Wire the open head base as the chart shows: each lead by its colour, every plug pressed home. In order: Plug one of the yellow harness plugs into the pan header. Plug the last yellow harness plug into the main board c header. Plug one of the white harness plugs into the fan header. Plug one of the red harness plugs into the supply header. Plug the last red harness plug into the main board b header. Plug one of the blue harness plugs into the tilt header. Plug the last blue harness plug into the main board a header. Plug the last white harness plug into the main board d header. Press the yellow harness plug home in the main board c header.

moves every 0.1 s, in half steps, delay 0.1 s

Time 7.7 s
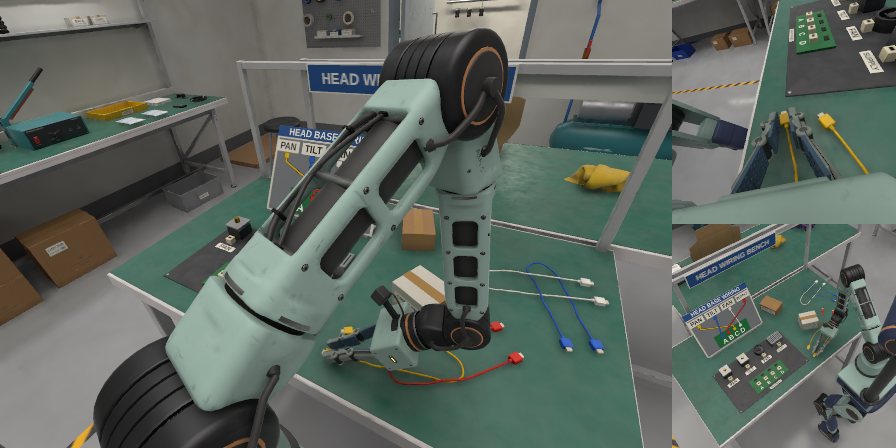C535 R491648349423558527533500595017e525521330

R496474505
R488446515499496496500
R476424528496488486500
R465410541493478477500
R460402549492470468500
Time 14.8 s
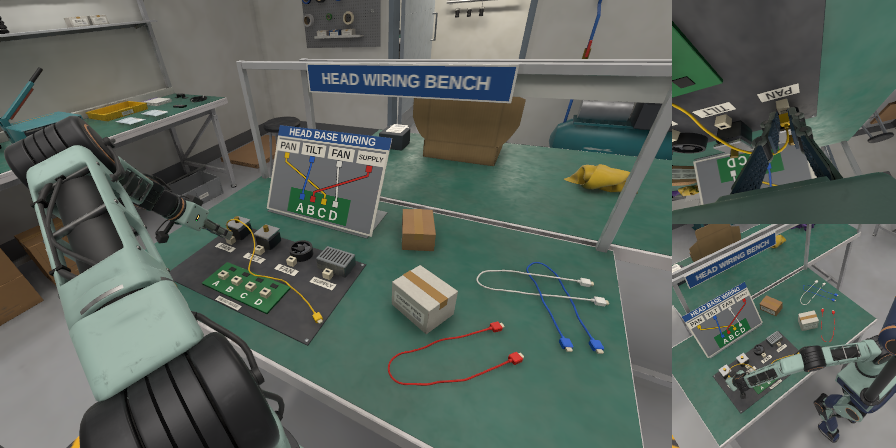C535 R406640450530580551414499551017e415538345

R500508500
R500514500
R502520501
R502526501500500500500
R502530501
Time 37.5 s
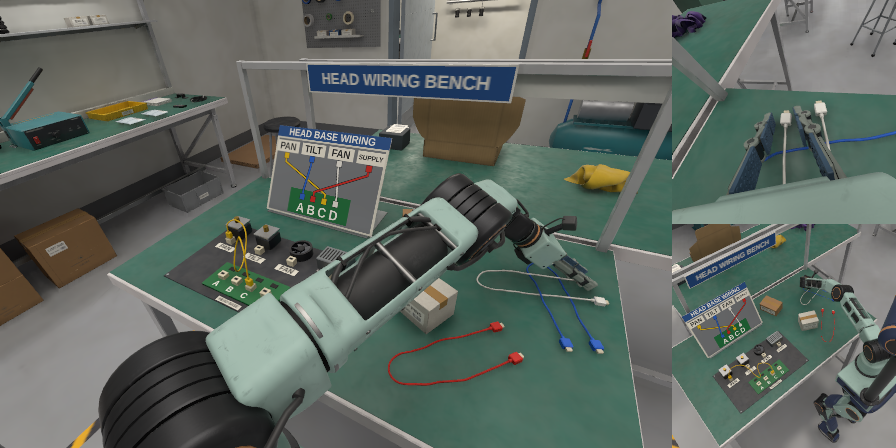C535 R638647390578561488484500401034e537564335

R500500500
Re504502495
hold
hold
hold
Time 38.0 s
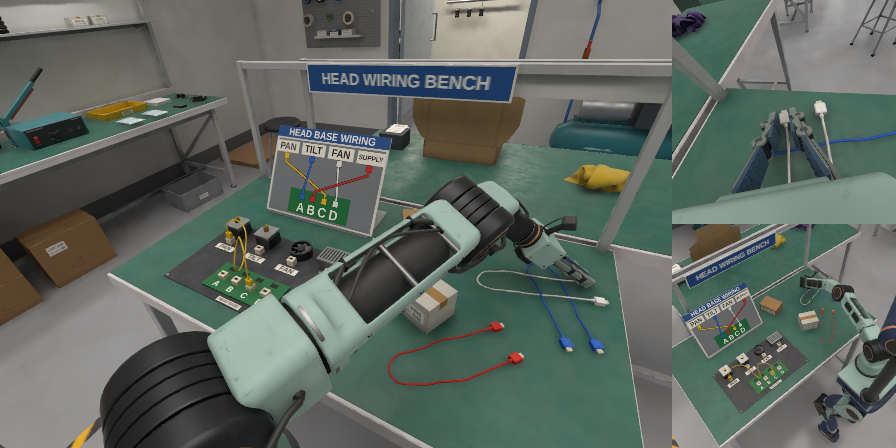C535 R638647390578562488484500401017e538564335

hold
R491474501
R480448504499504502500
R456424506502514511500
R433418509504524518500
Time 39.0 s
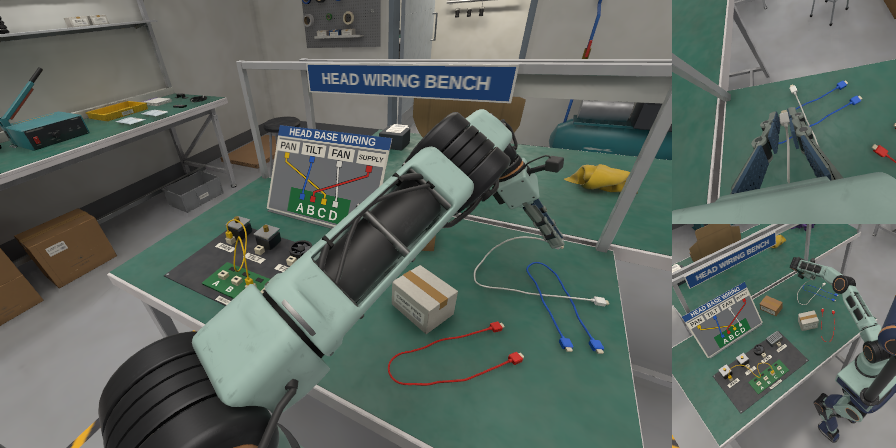C535 R610613394552581473451502413017e531543337

R392434518516538527500
R386448518519540526500
R379458519521540524500
R375474518522538522500e502450471
R373486519524540521500
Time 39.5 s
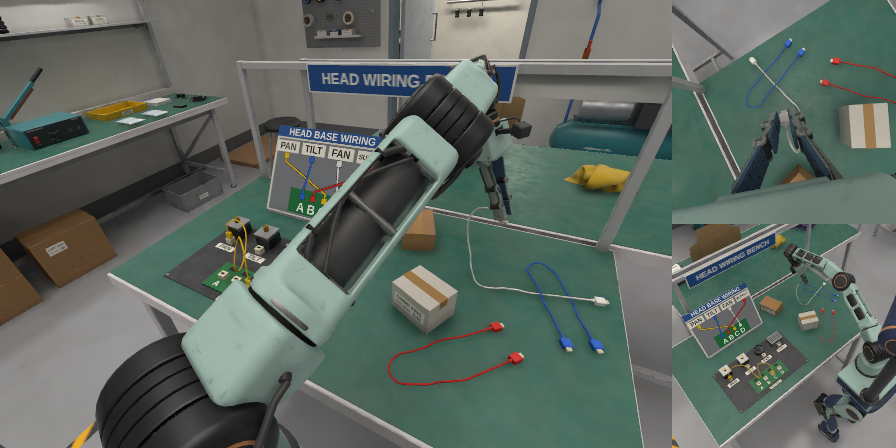C535 R578600400524594476424503435017e528531335

R375500520525538519500
R370510521525536519500
R372514521526536517500
R372516521529536514500e497452454
R372516521528536512500e492454457
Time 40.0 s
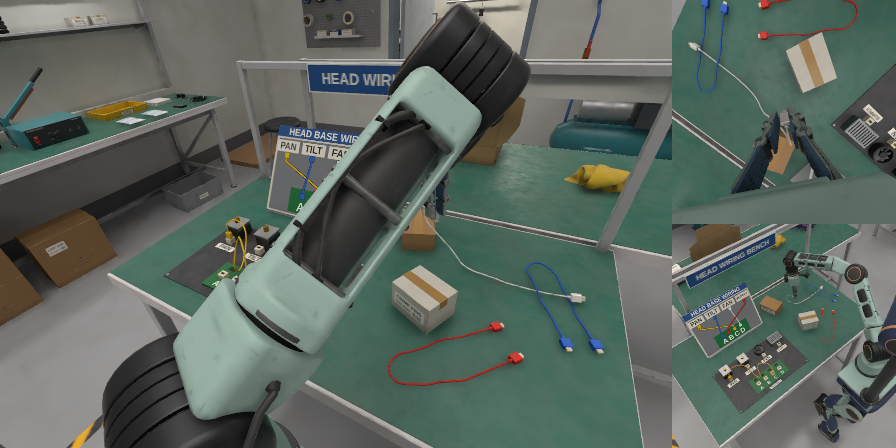C535 R548602405508599493407504462017e527519326

R374516522528536510500
R375516524529536508500
R374516522529536508500
R376516521528534505500
R376516521529534502500e431454504
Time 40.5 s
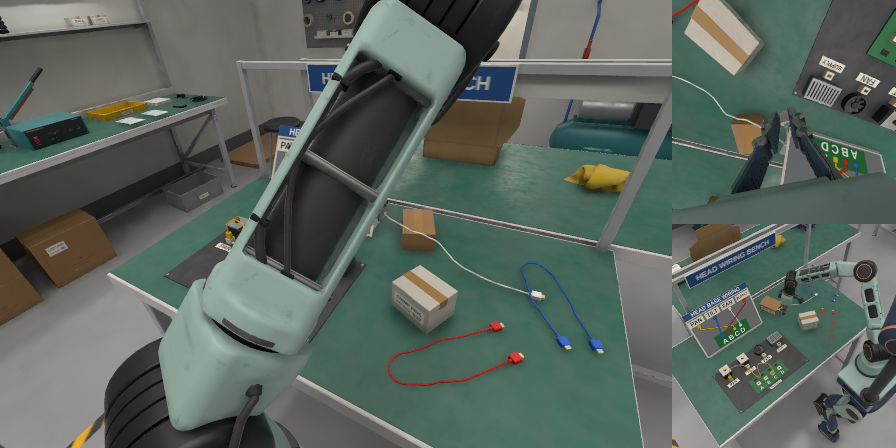C535 R514607411504598518400505496017e519505318

R376516521528534499500
R376516521527534497500
R383514521525532496500
R388514518525532494500e389484533
R390524517524532491500
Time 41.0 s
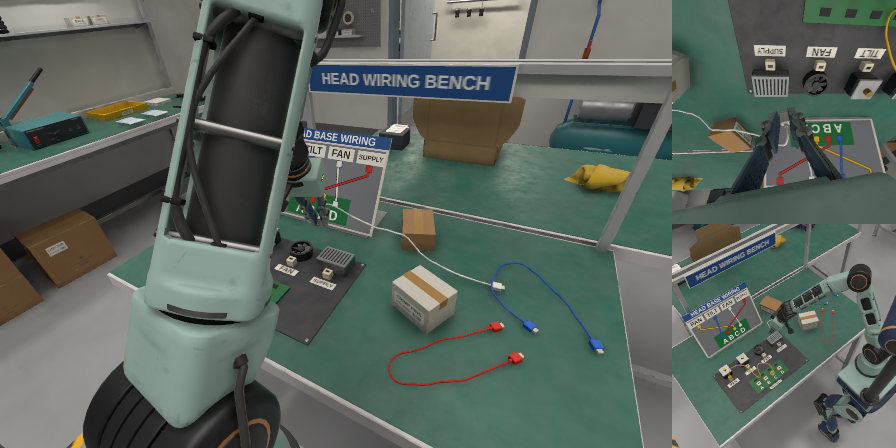C535 R481611417516590539404505529017e493494323

R397538515522530491500
R421560513518526491500
R446578509515520494500
R471580505510512497500e466554560
R484572503505506498500
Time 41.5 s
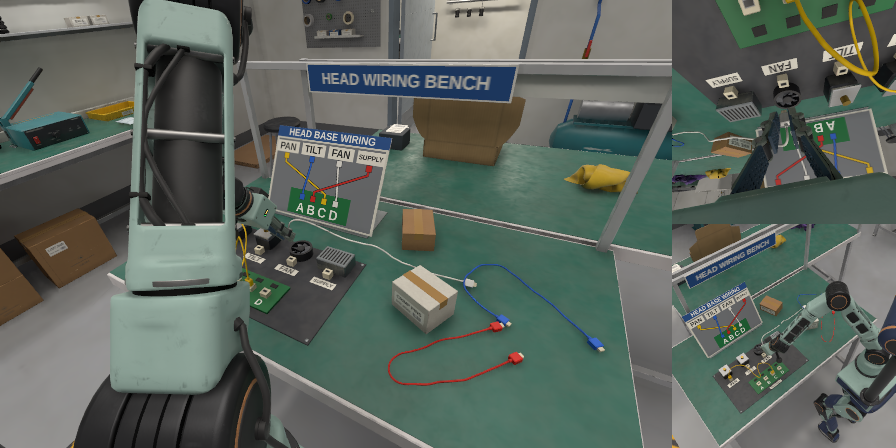C535 R459626420533581549414505551017e469501338

R495554502
R498538499
R501520498
R501510498
hold
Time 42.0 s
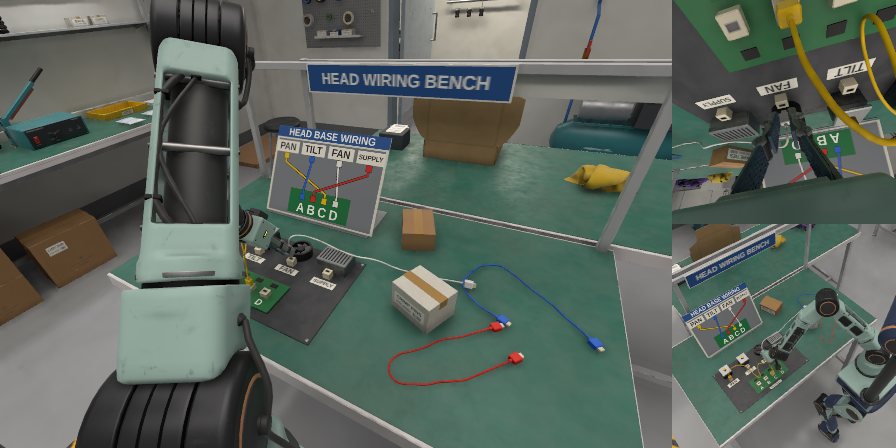C535 R457637421534580549415504552017e465510347

hold
hold
hold
hold
hold
R501504498503502503500
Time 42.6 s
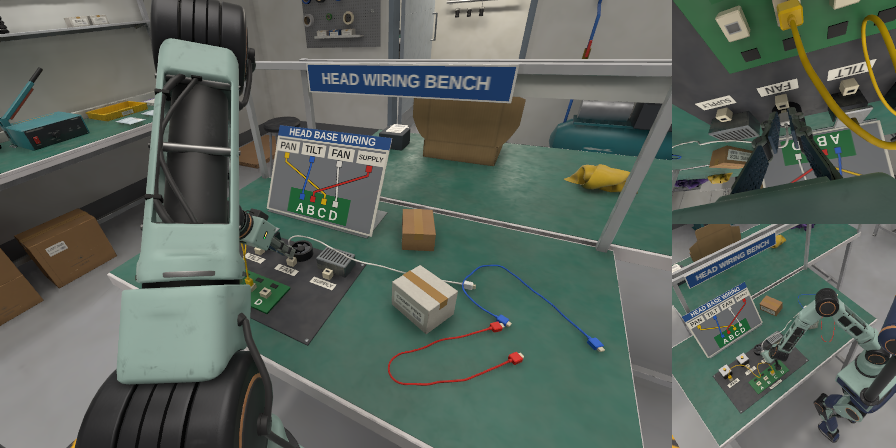C535 R458637421534580549415504552017e465510347

R501508496505502504500
R501512496
R499510497
R500508500
R503506503
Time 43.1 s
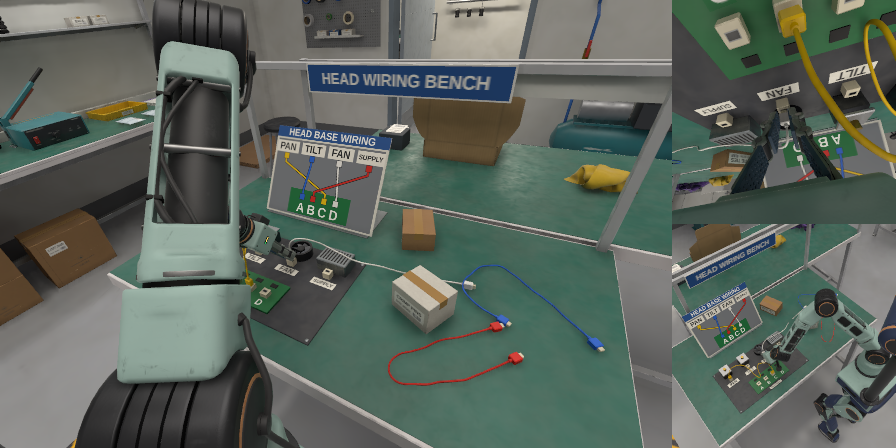C535 R458640420533579551415502553017e465511348

hold
R502506501
R502512501
R502518501
R502524501
R504530501
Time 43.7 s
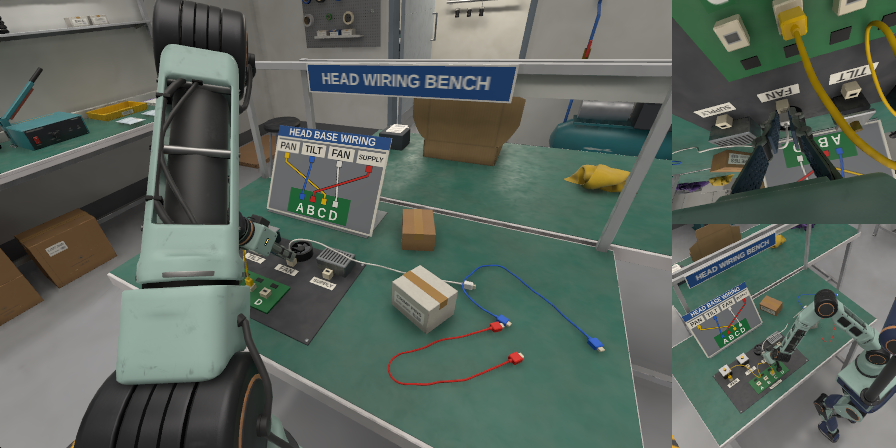C535 R457640420534579551415502553017e465512349

hold
hold
R504514501
R504506501
R504502501
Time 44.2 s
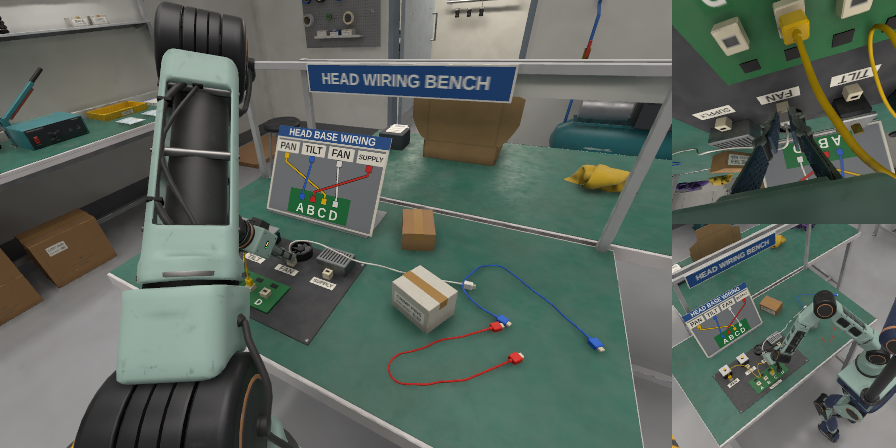C535 R457642420534578552415501553017e465513349

R504498501
hold
R502498501
hold
hold
R502498501500502500513
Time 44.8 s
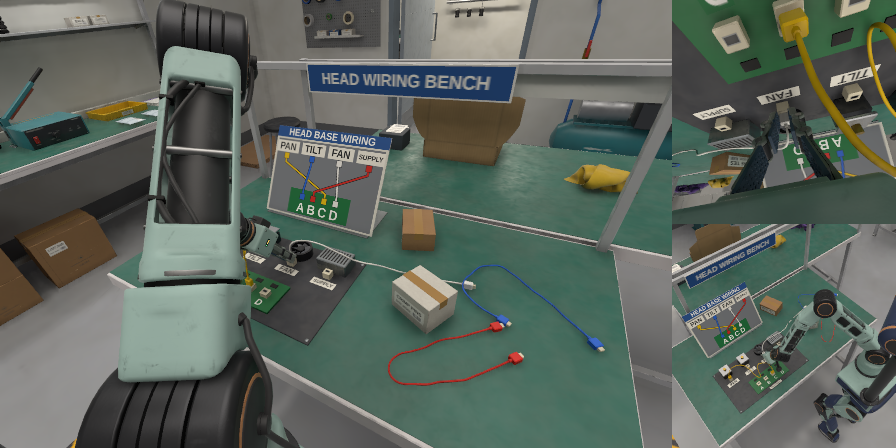C535 R458642420533580551415502553017e465512349

hold
hold
hold
hold
hold
R492480487
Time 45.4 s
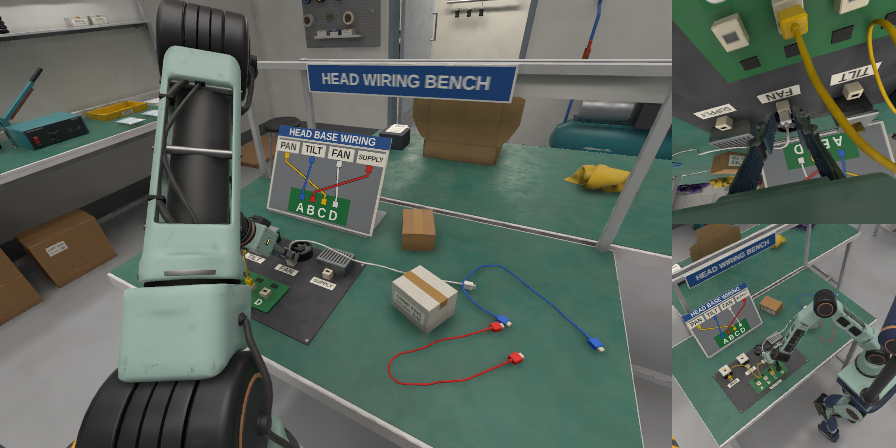C535 R458641420533580550416502554030e465512349

R482454473
R472428459
R468416451
R466408450
R471410456
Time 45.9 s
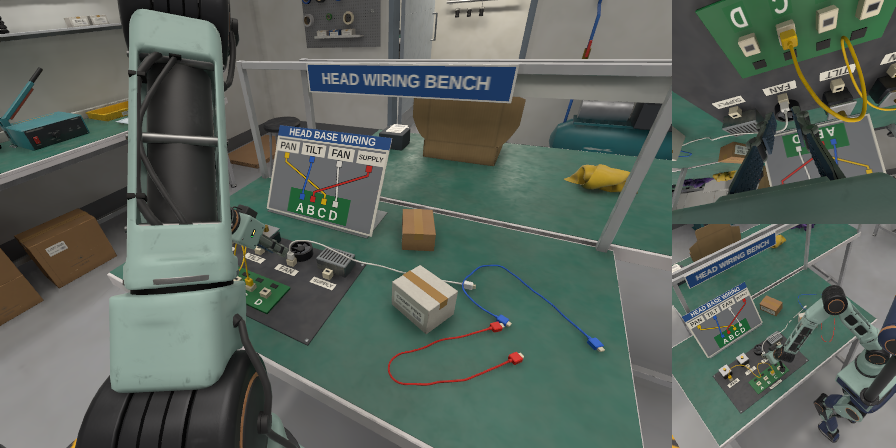C535 R452627412533580551415501553030e464501338

R479428469
R488450481
R494476492
hold
hold
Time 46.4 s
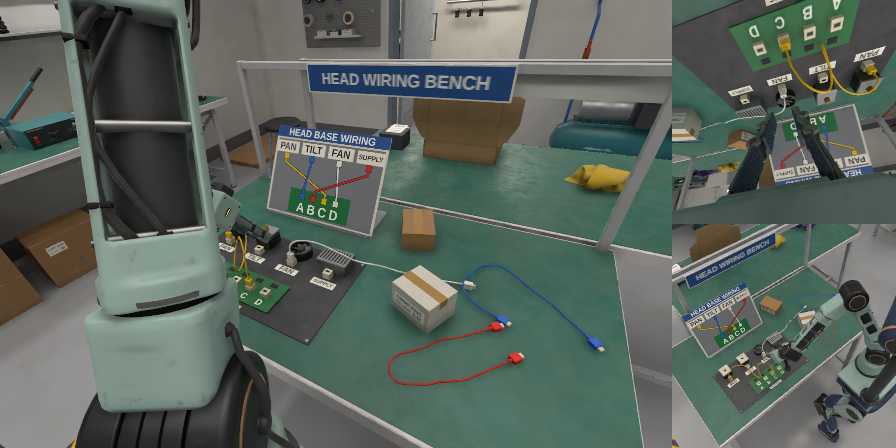C535 R447610404533580550416501553030e464491324

hold
hold
hold
R522502491490500505500
R548506478479498512500
R575508467467496516500
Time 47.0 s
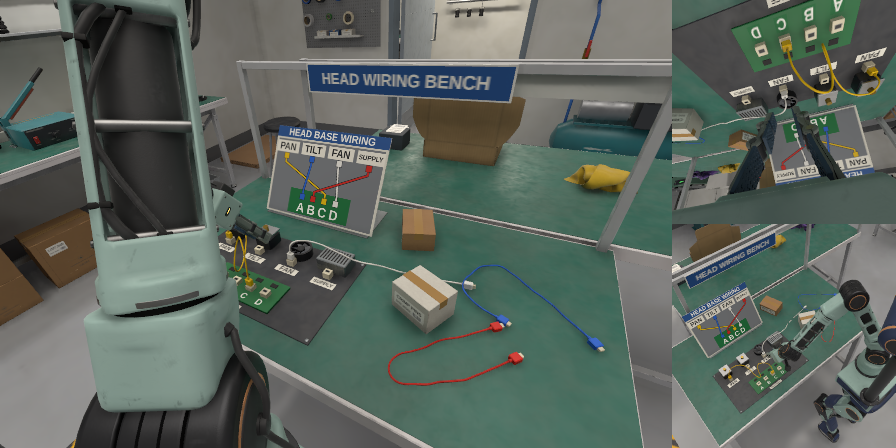C535 R450611403531583546416502553030e468489322

R593508458457492519500
R605510454455484520500e598502479
R611512449454478518500e608514489
R611512449455470514500
R608510451458464511500
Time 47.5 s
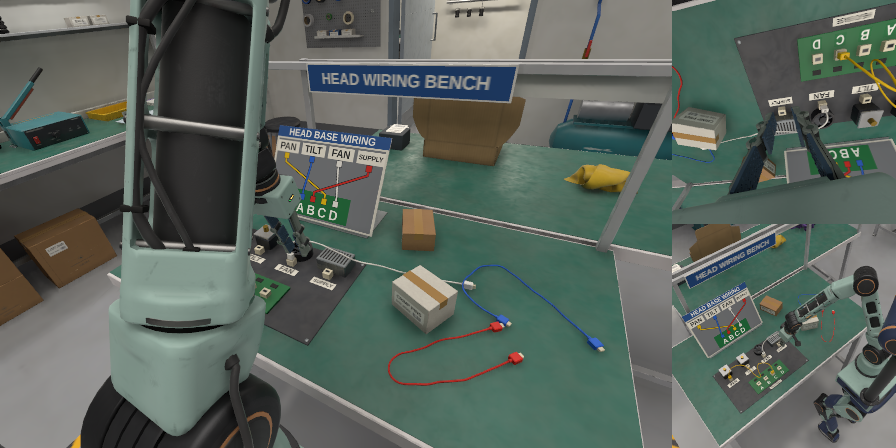C535 R477614390513598512408507539030e492491317

R604512451462460506500
R599512454466456501500
R594510456469452498500e552530509
R590508459472450495500e542524506
R587508462477450492500e527516501
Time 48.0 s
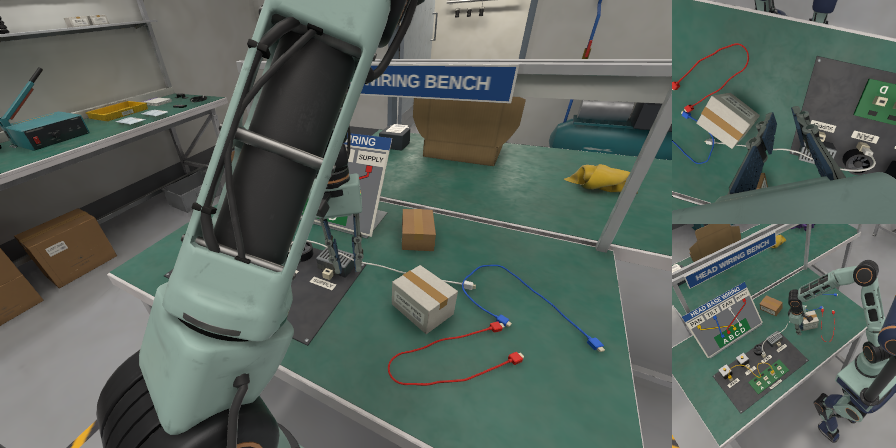C535 R502616378509598485400510501030e507497317

R580508464482448492500e519508494
R577508467486446491500e513502488
R574508469489446490500e508496484
R570506469491446489500e504490476
R567504472493446489500
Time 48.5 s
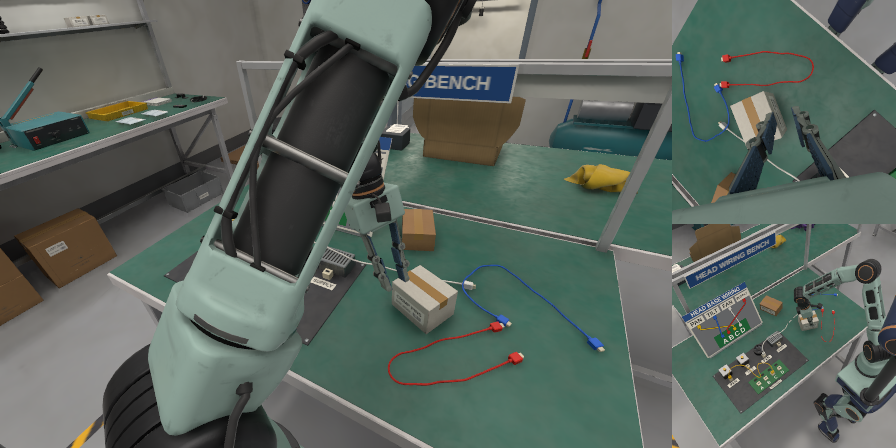C535 R524618368526594478414512451030e513499315

R567506472495444490500
R562506473496444492503
R557504475498446493500
R557504475500446494500
R555504477500446494500
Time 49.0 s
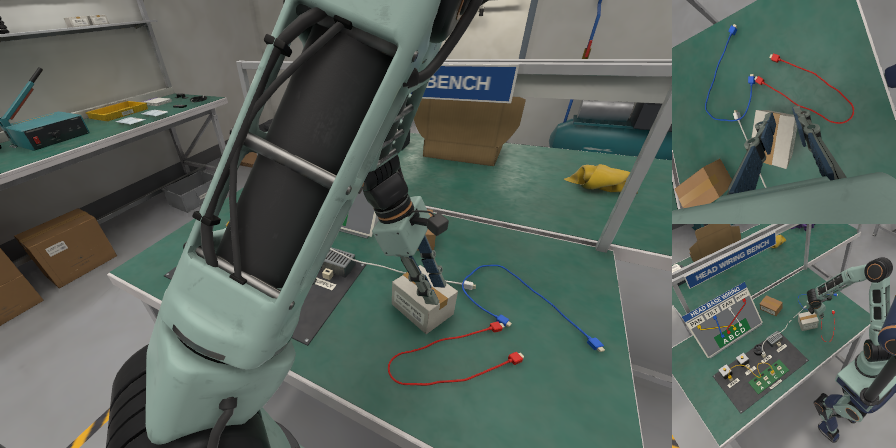C535 R544620360543590494456515411033e512493302

R554504479502444494500e499486449
R552504478503444497500
R550508479503446499503
R546524484503454499500
R539538490503464499500
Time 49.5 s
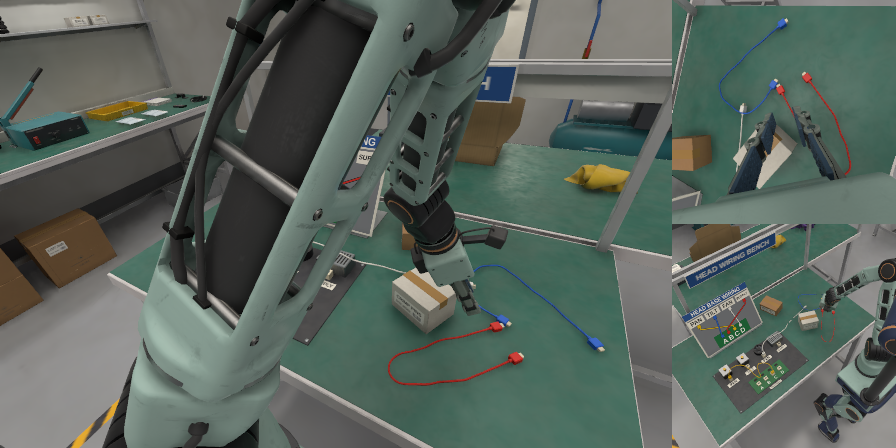C535 R557622355543589516502517401033e512491291

R522538497501480498500
R508530501
R503518503
hold
R500500500
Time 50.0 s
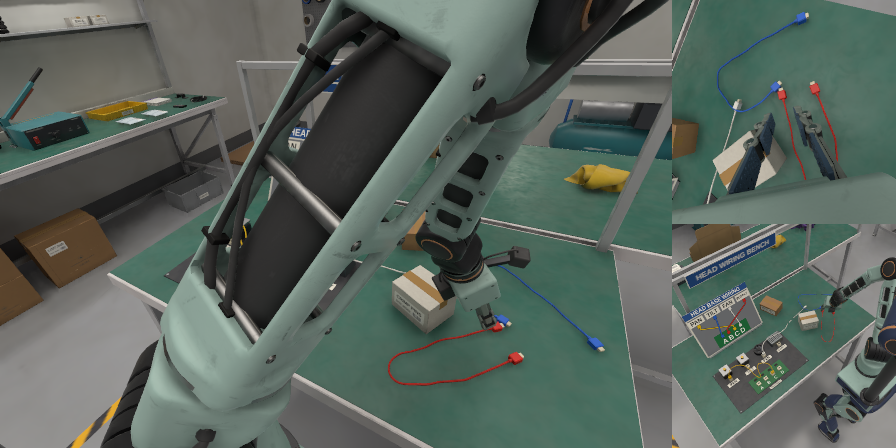C535 R563630354540588524520517403036e521496290

hold
hold
hold
R510514501501502490500
R521528505503506478500
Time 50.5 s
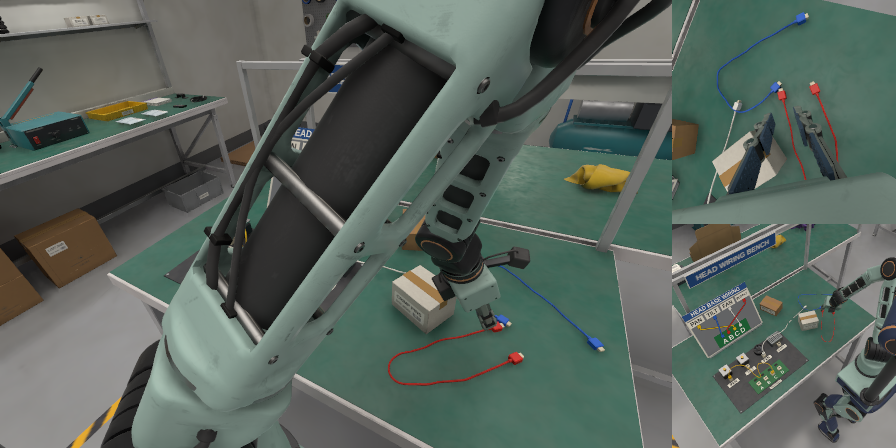C535 R563630354542588524519517403036e521496290

R528538510507508468500
R534540512509508461500
R535544514509508461500
R533544514507508467500
R524540510503504478500e543580536
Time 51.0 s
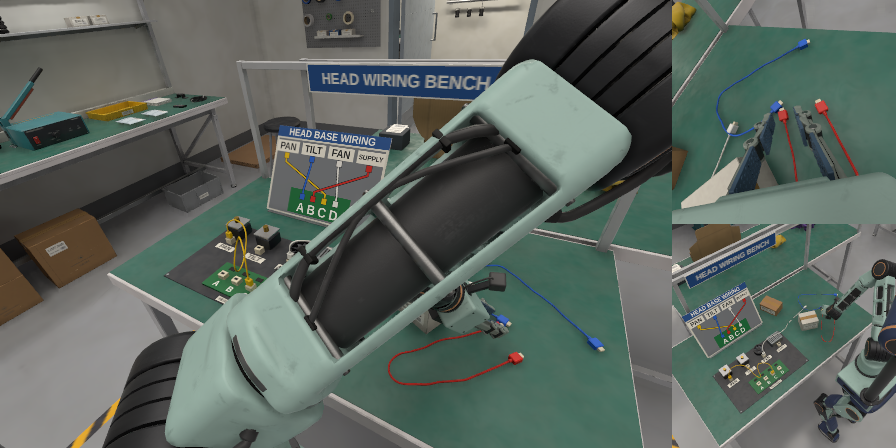C535 R573642357570567525518518403036e541520299

R515534505501502490464
R508520501
hold
hold
R501502498
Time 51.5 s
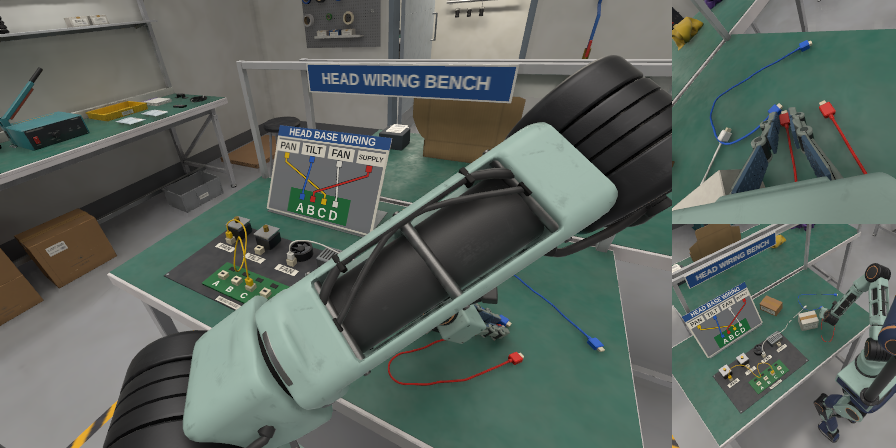C535 R575647358573563525518518403018e545527301

hold
hold
hold
R494478500499502502500
R489450502499508502500
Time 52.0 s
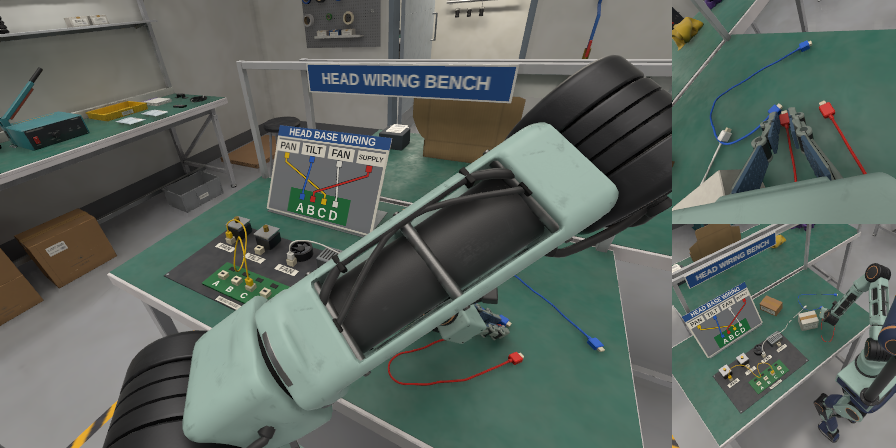C535 R575647358573564524517517403017e545527301

R485428501498524499500
R480418497498542499500e450444527
R477416494497552501500e452452528
R477414492497556503500e455458525
R475414491499556504500e459464520
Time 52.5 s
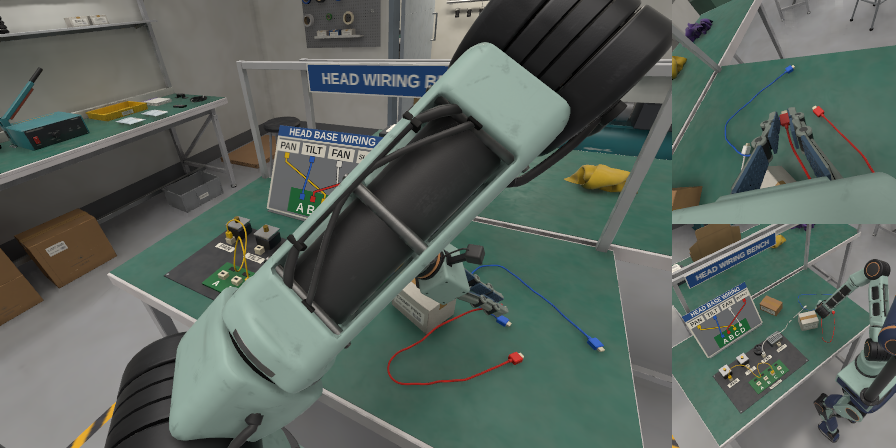C535 R569626357576565500485517403017e534513305

R473414493499556504500e465472515
R471412492500556506500e470478513
R469412491502558507500e474480508
R463418489504558508500e478484507
R455424489506556508500e481488506
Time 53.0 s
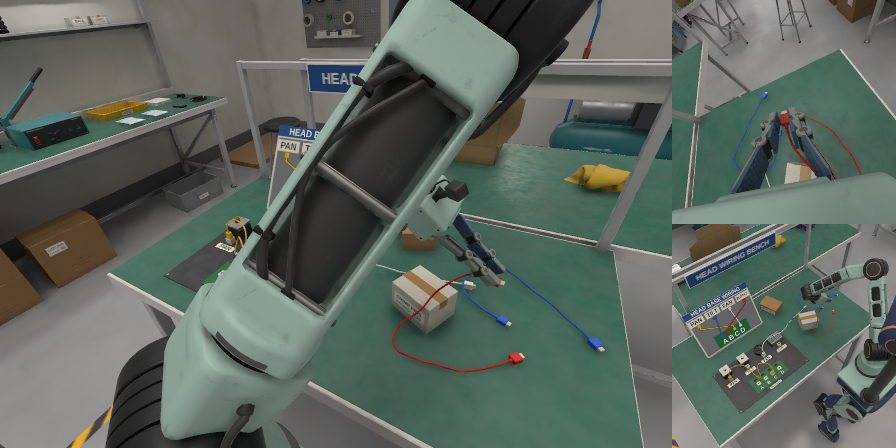C535 R560600354560570461434516427017e523504308

R448432486507556509500e485488501
R439442485509556510500
R431454485514554509500
R419464483516554508500
R408480479518552508500
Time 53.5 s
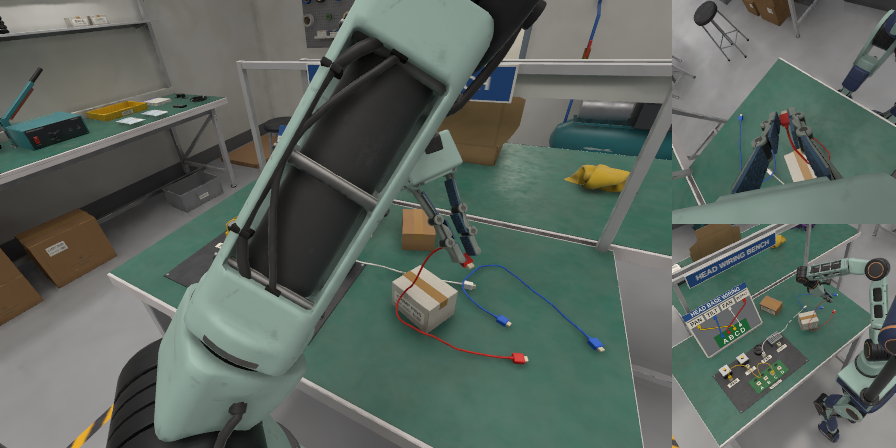C535 R542586350530580448406515470017e517498305

R395492478523552508500e467464461
R386506480526550505500e454458450
R383516483528546504500e435452448
R385522496534544501500e420452449
R392528511537544498500
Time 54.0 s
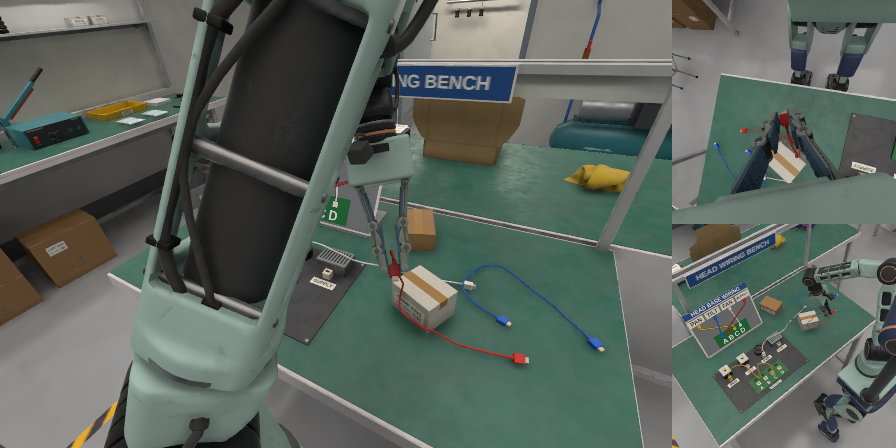C535 R515587346509591460402515512017e506489296

R403534534540540495500
R418538558543536492500
R438540582544530488500
R453542598546524484500
R465544608545520482500
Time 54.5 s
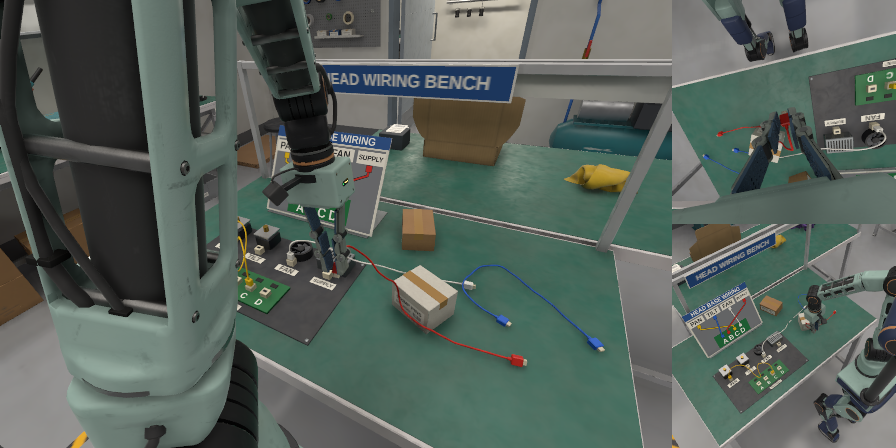C535 R493597360510599494413512549017e485480290

R471544613543516481500
R475542610543510479500e508518568
R474540605544508477500e496522579
R475548597542506476500e486530595
R477562591538502477500e485546611
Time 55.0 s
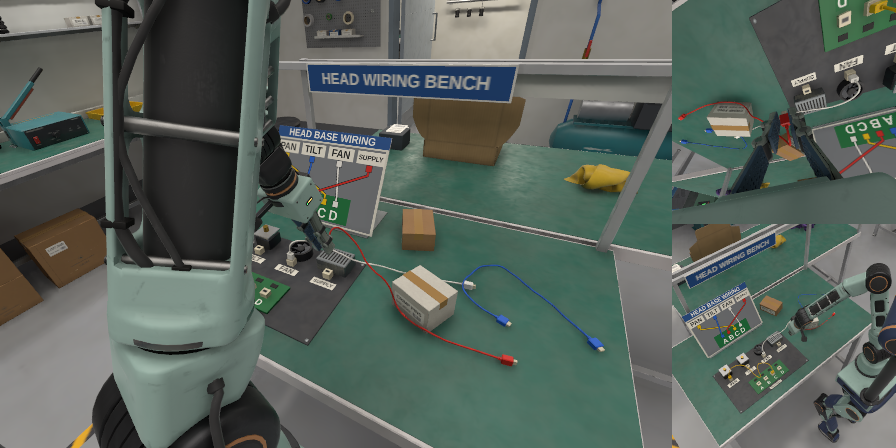C535 R486611392534589532423507563017e487487313

R481574572532500481500e490558613
R487584550526498486500
R491580531518498491500
R494570517510498495500
R497554508
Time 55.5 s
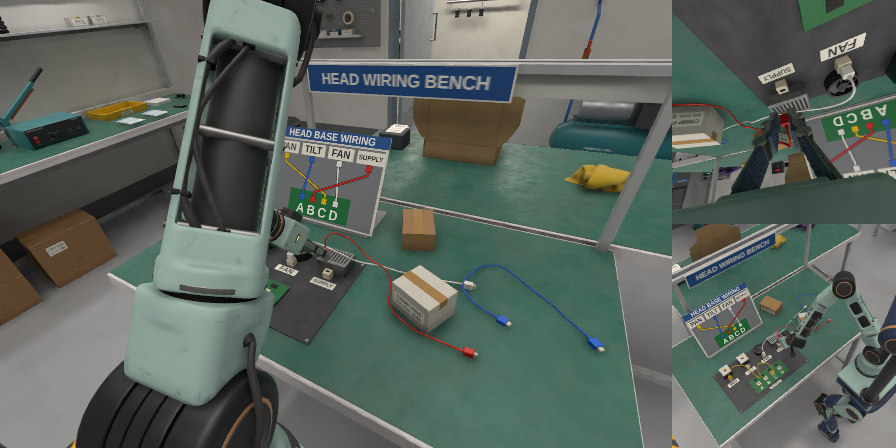C535 R483629404544576548423504564017e486501335

R499540502
R498522499
R500510500
R500504500
hold
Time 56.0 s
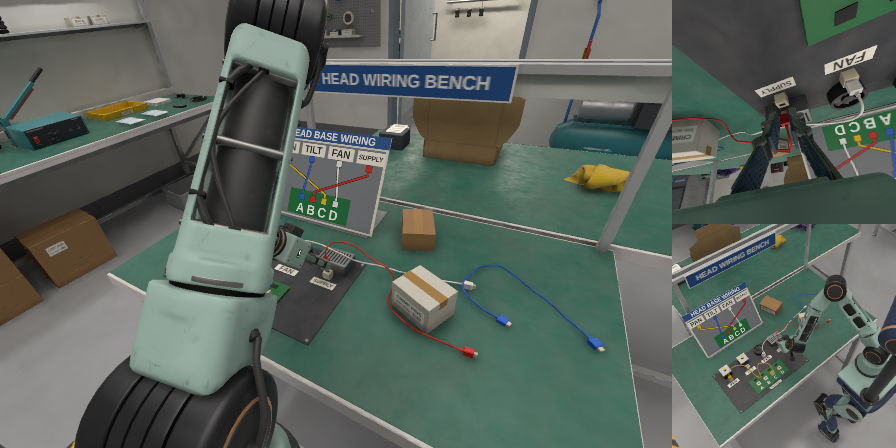C535 R482637405544576549423503564017e486508343

hold
hold
hold
hold
R503504499502498501500
R503510497504496501500
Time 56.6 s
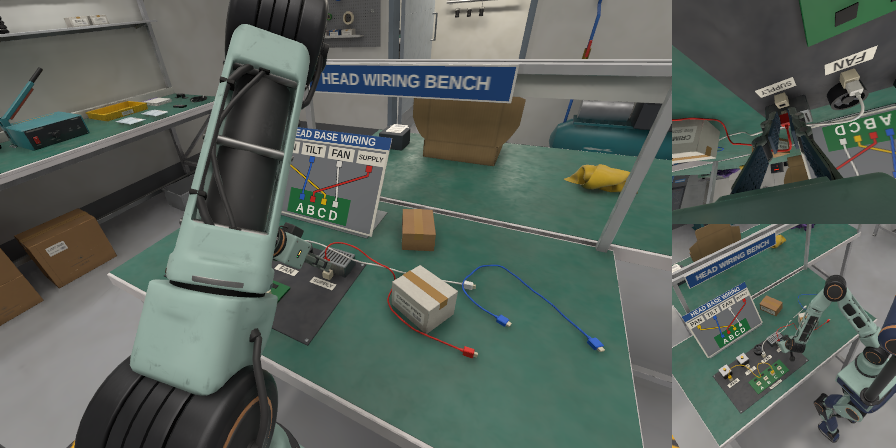C535 R482637405544575549423503564017e487508343

R501512498
R501512498502498501500
R499512497
R499510497
R499506502
